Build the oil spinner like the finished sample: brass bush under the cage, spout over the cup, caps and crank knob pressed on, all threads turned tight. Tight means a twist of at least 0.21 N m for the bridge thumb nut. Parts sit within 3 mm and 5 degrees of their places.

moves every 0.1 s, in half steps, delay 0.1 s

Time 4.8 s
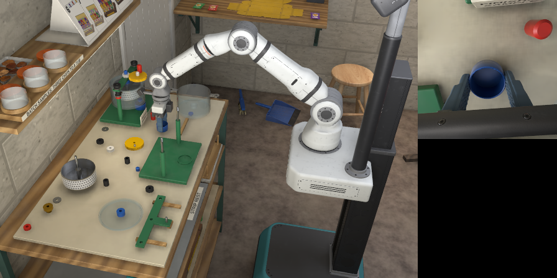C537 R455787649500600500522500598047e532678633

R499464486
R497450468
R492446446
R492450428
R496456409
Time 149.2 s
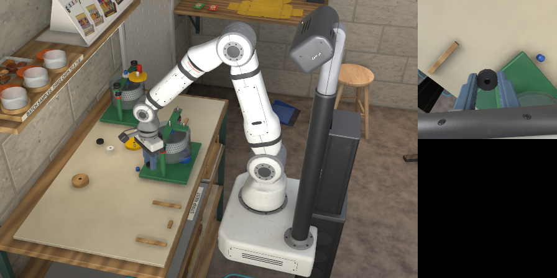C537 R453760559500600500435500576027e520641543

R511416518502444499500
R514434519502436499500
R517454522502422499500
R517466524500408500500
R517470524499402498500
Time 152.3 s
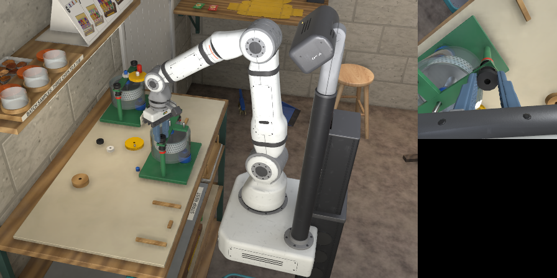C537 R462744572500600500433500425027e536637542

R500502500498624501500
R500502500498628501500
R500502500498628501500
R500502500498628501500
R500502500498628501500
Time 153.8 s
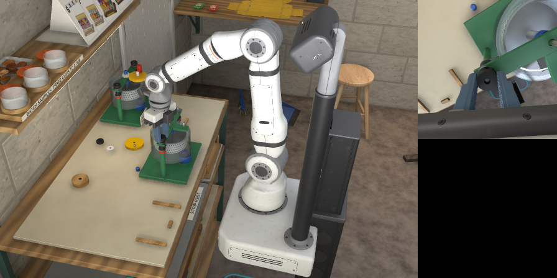C537 R462745572500600500568500573027e536637542

R499502498496626501500
R499502498498628501500
R499502498498628501500
R499502498498628501500
R499502498498628501500
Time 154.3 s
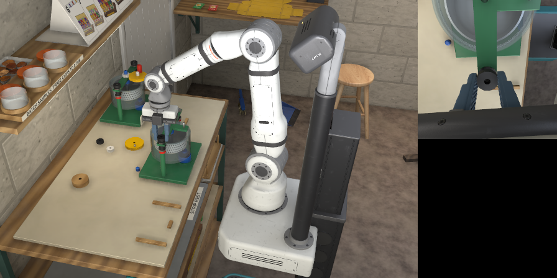C537 R462745572500600500596500473027e536637542

R499502498498628501500
R498502499498628501500
R498502499498628501500
R498502501499620502500
R498502499499580502500
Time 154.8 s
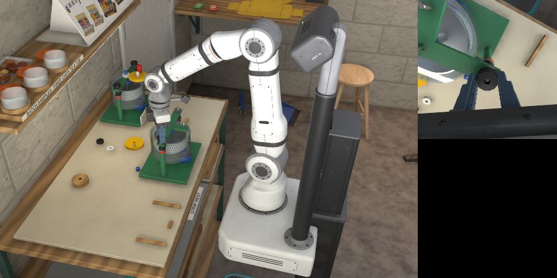C537 R462745572500600500519500402027e536638542

hold
hold
hold
R500500500500500500500
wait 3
R499500498500452500510
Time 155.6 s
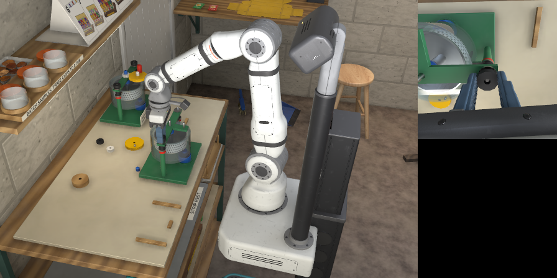C537 R462745572500600500485500401027e536638542

R499502498500402500508
R499502498500374500500
R499500498500372500500
R502500499500372500500
R502500499502372499500
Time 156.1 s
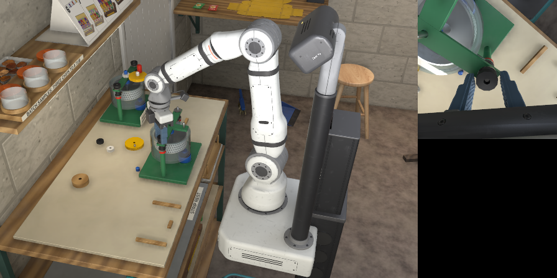C537 R462745572500600499557500418035e536638542

R502500499502372501500
R500498500500370500500
R501498502500370500500
R501500502502372499500
R502500501502372499500
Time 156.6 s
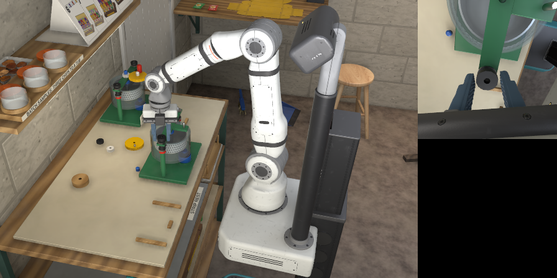C537 R462745572500600499599500516035e536637542

R502500499502372499500
R501500502500372500500
R498500501500372500500
R501500502500372500500
R500500500502372499500
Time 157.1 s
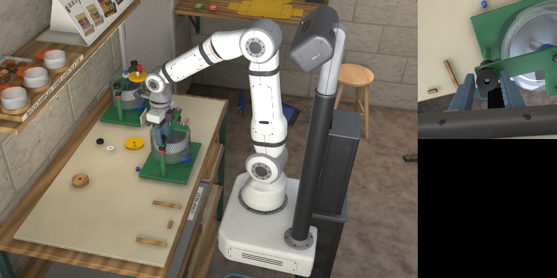C537 R462745572500600499530501596035e536637542

R501500502502372501500
R498500501502370501500
R498500501500372500500
R498500501502372499500
R498500501502372499500
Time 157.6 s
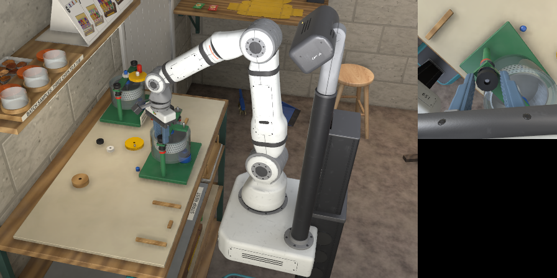C537 R462745572500600499427500568035e536638542

R500498500502370499500
R500498500500372500500
R500500500500372500500
R499500498501372502500
R499500498502380501500
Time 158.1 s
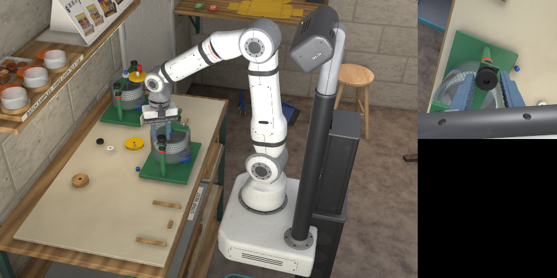C537 R462745572500600499406500465035e536638542

R499500498502422499500
R500500500500466500500
hold
hold
hold
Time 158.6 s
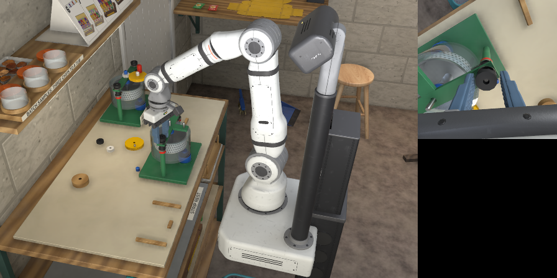C537 R462745572499600499441499419035e536638542

R500500500500550500489
R501500502500600500500
R502500501499628498500
R502500501498628499500
R500500500498628501500
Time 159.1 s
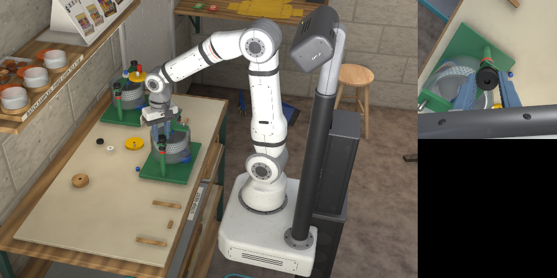C537 R462745572500600500408500461029e536638542

R502500499498628501500
R502500499500630500494
R502500499500630500500
R502500499498628499500
R502500499498628501500
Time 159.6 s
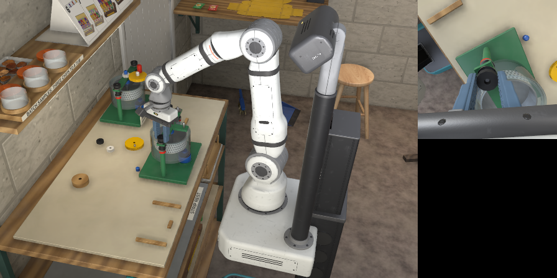C537 R462745572500600500425500566028e536637542

R502500499498630501500
R500500500498630501500
R500500500498628499500
R500500500498628499500
R500500500498630501500
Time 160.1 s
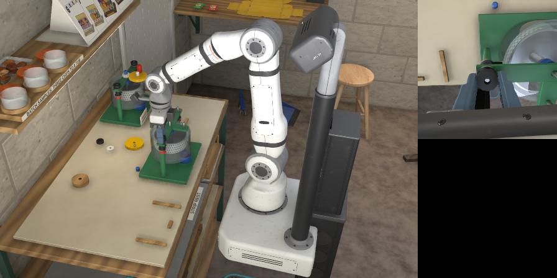C537 R463745572500600500527500596028e536637542

R500500500498630501500
R500500500498628501500
R500500500498628501500
R500500500498630501500
R500500500498630501500
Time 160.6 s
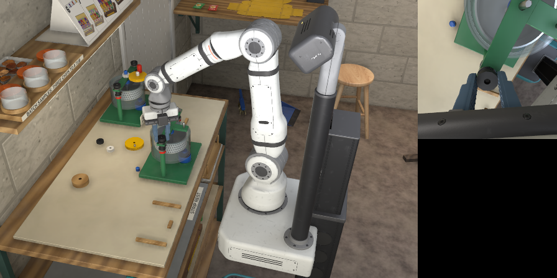C537 R462745572500600499598500518028e536638542

R500500500500628500500
R500500500500628500500
R500500500500628500500
R500500500498630501500
R500500500498630501500
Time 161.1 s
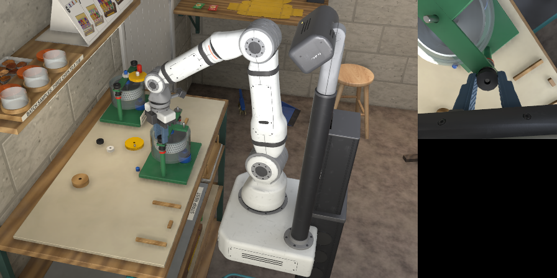C537 R462745572500600500559500419028e536638542

R500500500498622501500
R500500500498578499500
R501500498498532501500
R501500498500506500500
hold
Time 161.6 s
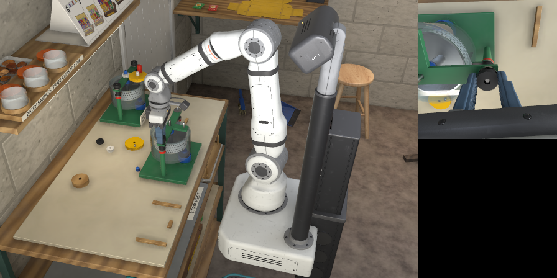C537 R462745572500600499483499401028e536638542

hold
hold
R501500498500450500510
R501500498500400500508
R501500498500372500500
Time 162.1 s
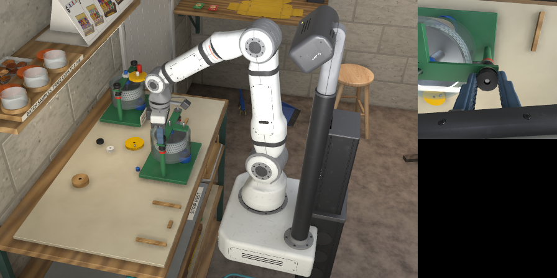C537 R462745572499600500504500400028e536637542

R499500498502370499500
R500500500502372499500
R500498500502372499500
R502498499500372500500
R502500499500370500500
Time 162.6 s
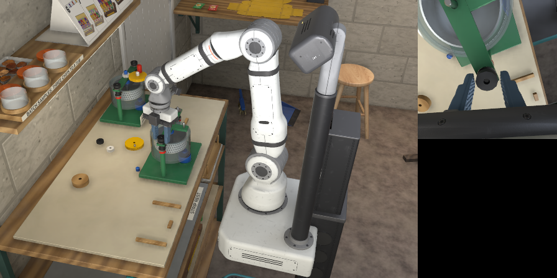C537 R462745572500600500591500460036e536638542

R502500501500370500500
R501500502502372499500
R501500502502372499500
R500500500502372499500
R501500502500370500500
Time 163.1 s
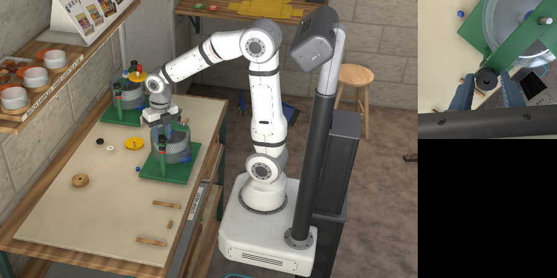C537 R463745572500600500576500565036e536637542

R501500502500370500500
R501500502500372500500
R500500500502372501500
R500500500502372501500
R501498502502370499500
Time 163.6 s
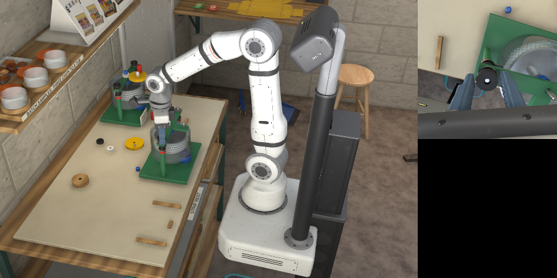C537 R463746572499600500475500597036e536637542

R499498502502372499500
R498500501500372500500
R498500501500372500500
R500500500502370499500
R498500501502370501500
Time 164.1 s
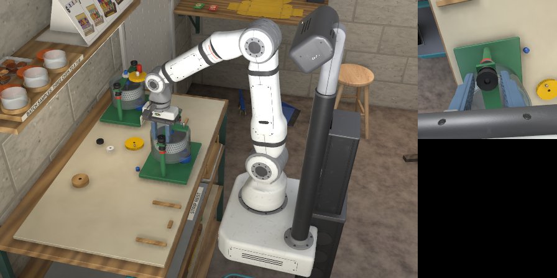C537 R462745572500600499402500520036e536638542

R499500498500372500500
R499500498500372500500
R499500498502380499500
R500500500502420501500
hold
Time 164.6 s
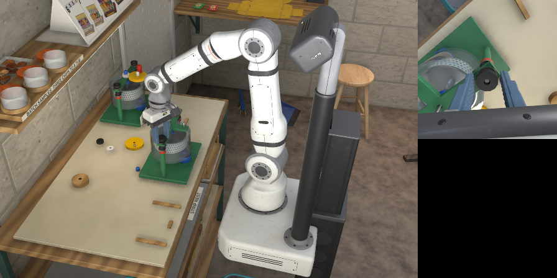C537 R462745572500600500436500423036e535638542

R500500500498494501500
hold
hold
hold
R501500502500550500489
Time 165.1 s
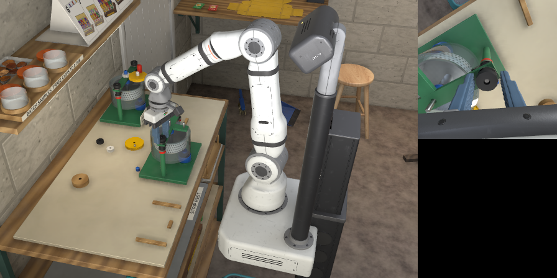C537 R462745572500600499441499419036e535638542

R501500502500600500500
R502500501500628500500
R502500499500628500500
R502500499498628499492
R502500499498628499500
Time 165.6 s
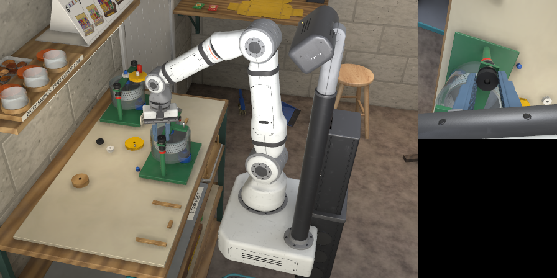C537 R462746572500600500400500494029e536638542

R502500499498630501500
R502500499500630500504
R502500499498630501500
R502500499498628501500
R502500499498628501500
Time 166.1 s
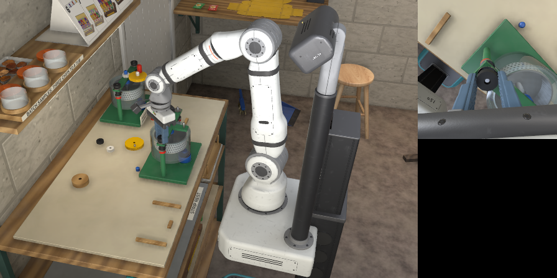C537 R463746572499600500451500587029e536637542

R502500499498628499500
R502500499498630499500
R500500500498630501500
R500500500498628501500
R500500500496628501500
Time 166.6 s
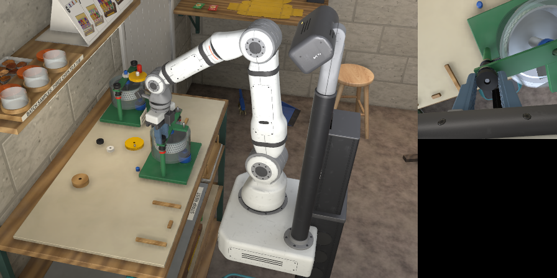C537 R463746572500600500557500582029e536637542

R500500500496630501500
R500500500498630501500
R500500500498628501500
R500500500498628501500
R500500500498630501500
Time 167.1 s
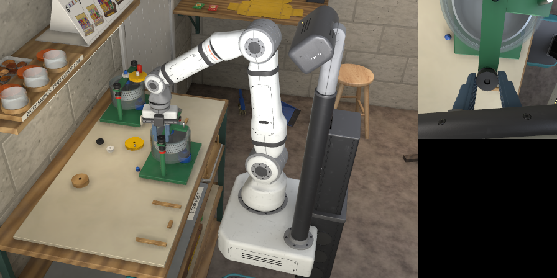C537 R462746572500600499599500485029e536638542

R500500500498630501500
R502500499498628501500
R502500499498628501500
R502500499498630499500
R502500499498622499500
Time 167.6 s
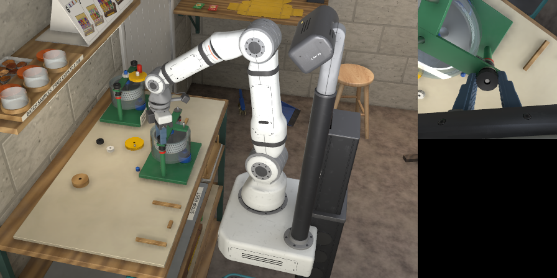C537 R462746572499600500529500404029e536638542

R502500499498580499500
hold
hold
hold
R501498498500450500510
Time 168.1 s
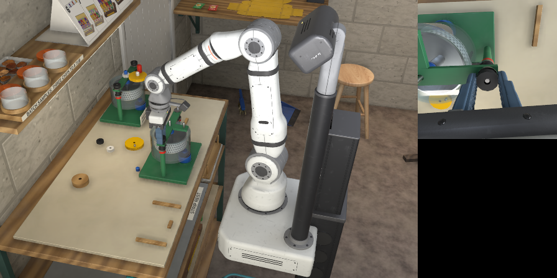C537 R462746572499600500483500401029e536638542

R501498498500400500507
R503500497500372500500
R503500497502370499500
R502500499502370499500
R500498500502372499500
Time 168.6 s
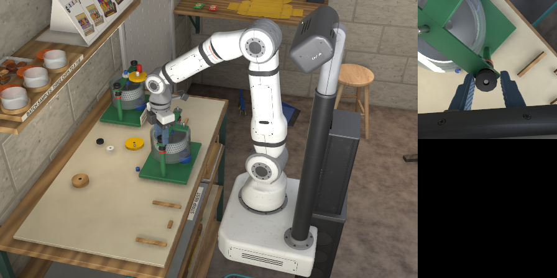C537 R462746572499600500565500424036e536637542

R500498500500372500500
R502500499500370500500
R502500501502370499500
R501500502502372499500
R501498502502372499500
